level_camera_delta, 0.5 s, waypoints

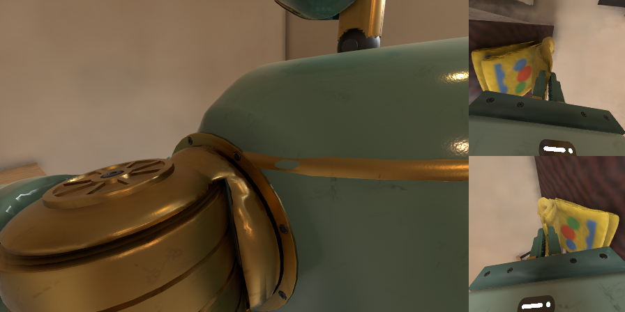R -236 351 740, -67 53 52, 42 85 -33, 7. L -340 349 642, -49 53 69, -31 -85 43, 8. Base. Camera 487, -2 35 94, 100 6 0

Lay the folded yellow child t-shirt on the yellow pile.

R517534483500500500493 L516534483500500500499 B500500500
